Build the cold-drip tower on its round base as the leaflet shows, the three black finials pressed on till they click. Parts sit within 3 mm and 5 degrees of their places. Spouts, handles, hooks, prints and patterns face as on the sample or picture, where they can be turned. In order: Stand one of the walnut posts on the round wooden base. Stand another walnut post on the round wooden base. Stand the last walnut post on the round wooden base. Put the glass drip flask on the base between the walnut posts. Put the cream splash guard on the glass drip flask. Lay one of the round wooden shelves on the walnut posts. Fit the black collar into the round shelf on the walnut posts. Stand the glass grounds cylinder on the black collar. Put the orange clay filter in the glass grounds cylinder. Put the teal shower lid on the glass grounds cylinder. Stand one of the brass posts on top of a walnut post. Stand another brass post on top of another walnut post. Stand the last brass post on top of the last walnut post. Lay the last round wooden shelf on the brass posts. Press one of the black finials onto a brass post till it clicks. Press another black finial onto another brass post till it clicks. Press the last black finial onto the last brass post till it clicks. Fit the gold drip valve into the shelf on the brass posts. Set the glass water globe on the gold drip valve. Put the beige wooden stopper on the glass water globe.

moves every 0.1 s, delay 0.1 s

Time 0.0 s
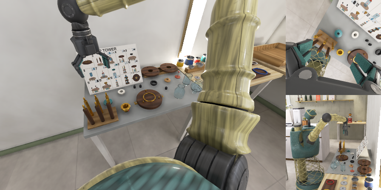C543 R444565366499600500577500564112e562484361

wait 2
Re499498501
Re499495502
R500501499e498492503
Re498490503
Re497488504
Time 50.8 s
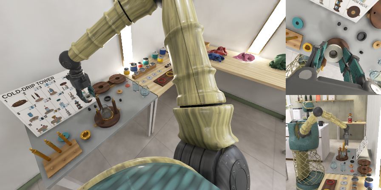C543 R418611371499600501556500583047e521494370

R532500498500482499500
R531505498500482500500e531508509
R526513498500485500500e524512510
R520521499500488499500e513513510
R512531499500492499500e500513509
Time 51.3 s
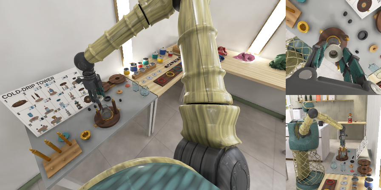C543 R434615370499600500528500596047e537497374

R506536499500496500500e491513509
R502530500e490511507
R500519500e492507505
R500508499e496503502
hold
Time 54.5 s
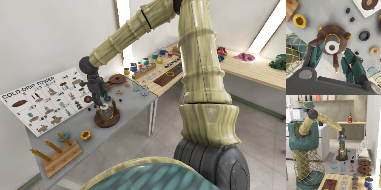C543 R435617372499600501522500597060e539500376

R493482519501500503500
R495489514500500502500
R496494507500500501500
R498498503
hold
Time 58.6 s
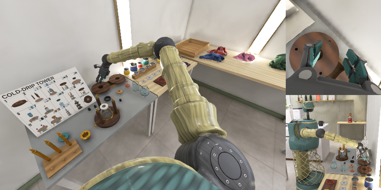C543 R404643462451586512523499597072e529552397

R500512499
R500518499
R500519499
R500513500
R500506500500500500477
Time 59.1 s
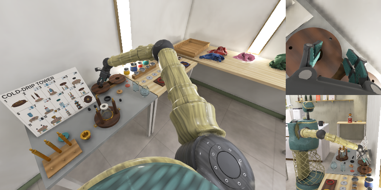C543 R404651462451587512523500597072e527556398

R500503499
hold
hold
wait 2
R500497500
R500491500
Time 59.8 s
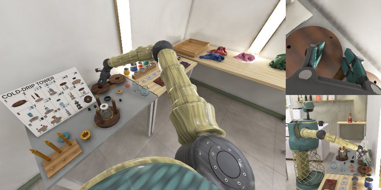C543 R404652462451587512523500597061e527557398

R500477500
R500462499e509484498
R500449499
R500445499
R499442499
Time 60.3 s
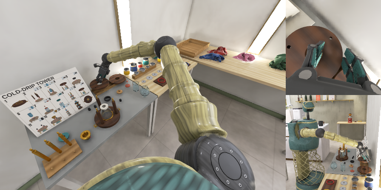C543 R404638462451586512523499597061e530550397

R499442499e506477495
R500443499
R502445497
R503452492
R506463484
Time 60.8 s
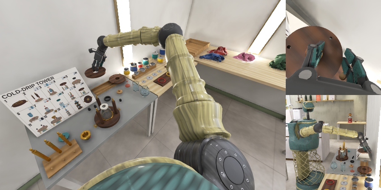C543 R404608461451586512523499597061e534536393

R510478476e521485495
R513492469
R516501461
R519504453
R521504447499499500500e534487492
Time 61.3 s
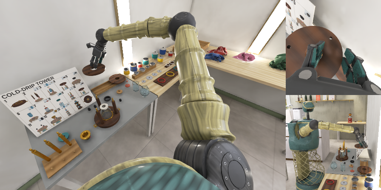C543 R410598447451586513523499597061e545526390

R522504447e533490492
R522505448e530489491
R521505447e528488490
R522504446e526488489
R522504446e524489489
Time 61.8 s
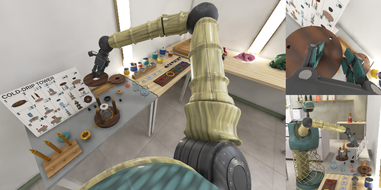C543 R422601420451586512523499597061e562518385

R522505447e523491489
R521507448e520491490
R520510451e517493491
R518514455e512496494
R513518467
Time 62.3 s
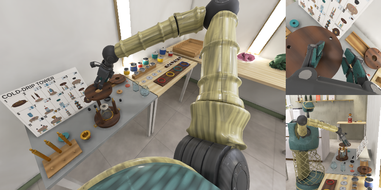C543 R433605392451586512523499597061e574512379

R506518483499499500500
R502513495
R500506499
hold
hold
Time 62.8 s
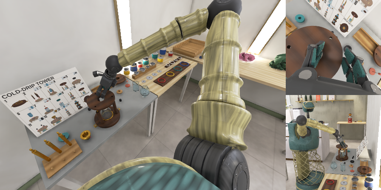C543 R437612383451586511522500598061e575513379

hold
hold
R500501501
R499503500500499499500
R499504500
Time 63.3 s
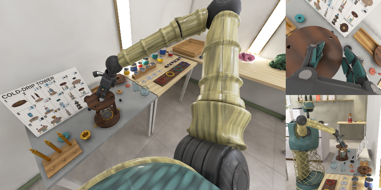C543 R437613383451586511522500598061e575513379

R499505500500500500500
R500505499
R501504499
R500504499
R500505500
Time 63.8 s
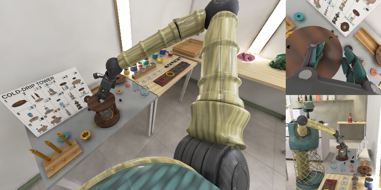C543 R437616383451586511521500598061e573513380

R500505500
R500505499
R500505499
R500504499
R500504500
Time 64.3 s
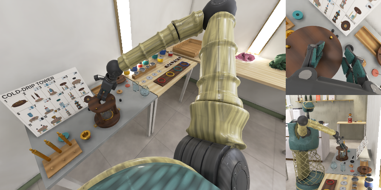C543 R437619383451586511521500598061e572514380

R500504500
R499505499
R499503499
R500501499
R500499499
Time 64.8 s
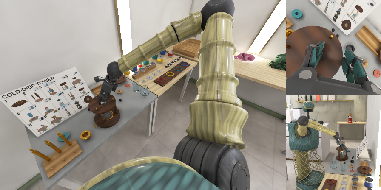C543 R437621383451586511521500598061e571514381

hold
hold
R500499500
hold
hold
R500500499500500500511
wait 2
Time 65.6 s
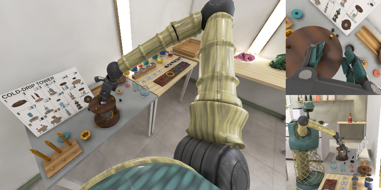C543 R437621383451586511521500598062e571514381

hold
R500498500
R500493500
R499486500
R498478503500500498500
